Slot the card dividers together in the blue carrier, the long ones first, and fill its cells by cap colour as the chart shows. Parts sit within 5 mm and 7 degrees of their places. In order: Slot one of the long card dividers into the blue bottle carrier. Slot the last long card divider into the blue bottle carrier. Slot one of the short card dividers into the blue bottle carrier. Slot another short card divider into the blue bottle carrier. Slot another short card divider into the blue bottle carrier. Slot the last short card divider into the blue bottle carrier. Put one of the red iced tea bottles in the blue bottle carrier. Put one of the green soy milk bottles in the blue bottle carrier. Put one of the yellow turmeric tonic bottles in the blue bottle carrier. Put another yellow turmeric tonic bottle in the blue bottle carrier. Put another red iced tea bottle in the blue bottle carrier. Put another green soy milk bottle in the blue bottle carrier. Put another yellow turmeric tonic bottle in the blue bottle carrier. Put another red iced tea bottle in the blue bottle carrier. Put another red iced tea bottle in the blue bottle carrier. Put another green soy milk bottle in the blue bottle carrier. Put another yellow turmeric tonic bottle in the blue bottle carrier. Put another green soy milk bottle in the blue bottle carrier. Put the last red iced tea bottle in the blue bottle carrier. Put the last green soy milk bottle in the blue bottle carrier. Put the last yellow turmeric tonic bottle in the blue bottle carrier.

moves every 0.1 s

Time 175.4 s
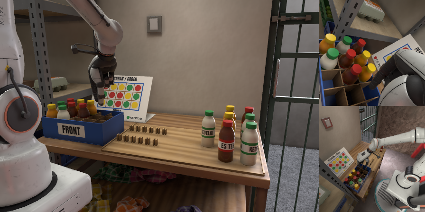C514 R439552483500600501455499589029t522531676i522602678m509561602r486557589l469557579e420442369

R549500476l500500502
R549500476m499500502r500500503
R548500477l501500502
R549500476m500500501r500500502l501500502
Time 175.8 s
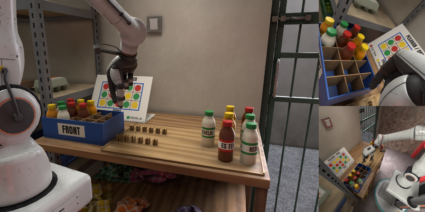C514 R460551473500600502455499589030t522531676i522602678m509562605r486557593l469557581e423442370

R549500476l501500502
R550500476l501500502
R549500477l501499501
R548500477l500499501
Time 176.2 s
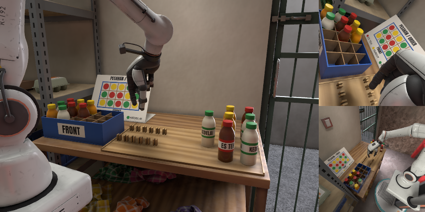C514 R478551464500600501455499589030t522531676i522602678m509562605r486557594l470557583e429443373

R548500476l500499501
R549500476
R549500476
R549500476
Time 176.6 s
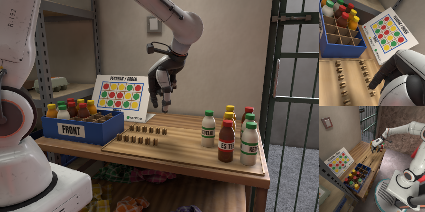C514 R502551452500600501455499589030t522531676i522602678m509562605r486557594l469555584e439446376

R548500476
R548500477
R548500477499500500500
R547500477
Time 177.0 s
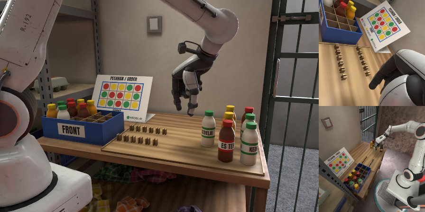C514 R520551443500600501455499589030t522531676i522602678m509562605r486557594l469555584e453450378

R548500476
R547499477
R546499477
R542500479
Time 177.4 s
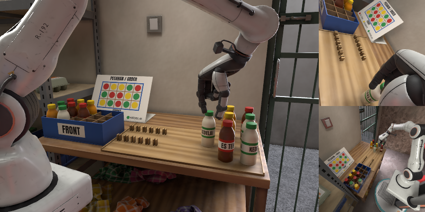C514 R541551433499600501455499589030t522531676i522602678m509562605r486557594l469555584e467459378

R532500484
R520499490
R509499496
hold
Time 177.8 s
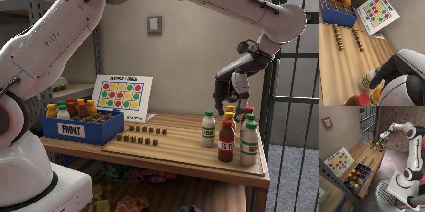C514 R554551427499600500455499589030t522531676i522602678m509562605r486557594l469555584e475464377

R498499500
hold
hold
hold
R498499500
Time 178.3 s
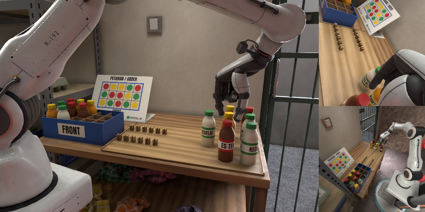C514 R554551427500600500455500589030t522531676i522602678m509562605r486557594l469555584e475464377

R497499500
hold
hold
hold
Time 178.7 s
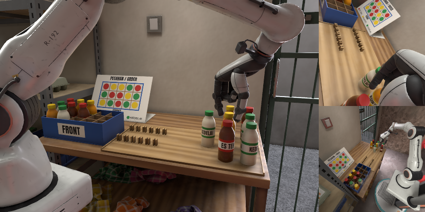C514 R553551427500600500455500589030t522531676i522602678m509562605r486557594l469555584e474464377

R499505500t499505500i499494500
R498512499
R498516499i500494499
R499514499t500504500i500493499
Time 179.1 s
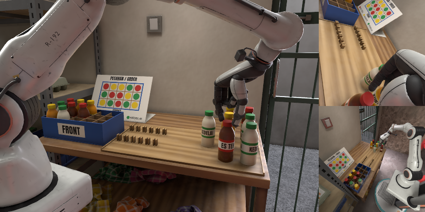C514 R553556427500600500455500589022t521535676i522596678m509562605r486557594l469555584e475465377

R499508500t500504500i500494500
Ri500496500
Rt500504500i500495500
Rt500504500i500499500
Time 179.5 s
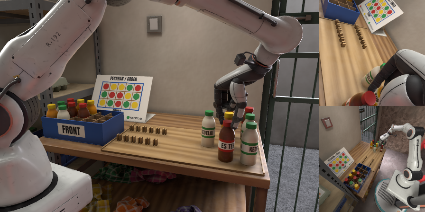C514 R553558427500600500455500589016t521539677i522591678m509562605r486557594l469555584e476465377

Rt500504500
Rt501504499i501494498r500500499
R499500499t501511497i502484496m500500496r500500496l501501497
R499499499t502519494i504477493l501501496
R496493500t502521494i503478493m500500495r500500496
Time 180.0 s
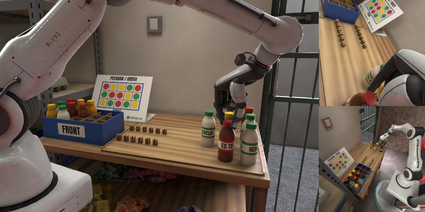C514 R553558427500600500455500589013t521541676i522588678m509562602r486557591l470556582e476465377

R491486502t502523494m500500495r500500496l501501496
R477481508i503479493r500500496
R462481514m500500496r500501496l501501497
R452482517m500500496r500501496l500501497
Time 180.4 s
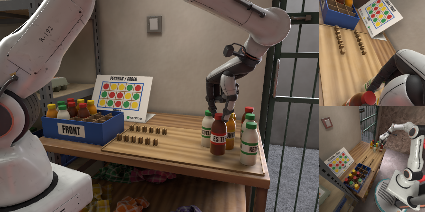C514 R547553429500600500455500589012t521542677i522588678m509562598r486557587l470557578e467459377

R451484517499500500500
R451485517m500500496r500501496l500501497
R450485517m500500496r500501496l500501497
R451486517
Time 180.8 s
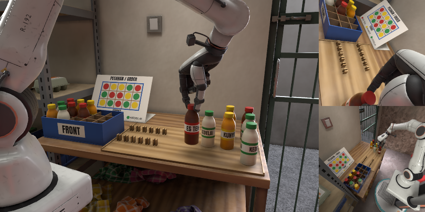C514 R523546438501600499455501590012t521542677i522588678m510562592r486558582l469559574e450449376

R452488517m500501497r499502498
R451489517
R450489517
R449489517r500502499
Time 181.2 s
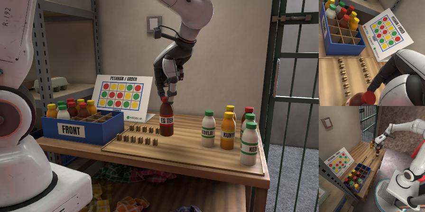C514 R505542445501600499455502589013t521542677i522588678m510563589r485560580l469559573e434444373

R451490517
R451490518
R451490518
R451490517
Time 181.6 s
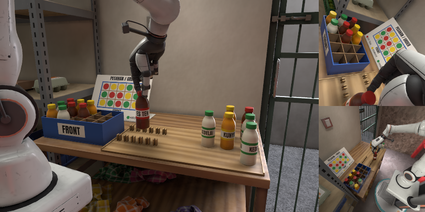C514 R480537454501600499455502589013t521542677i522588678m510563589r486561579l469559573e421442367

R451490517
R451490517
R451490517
R452490517
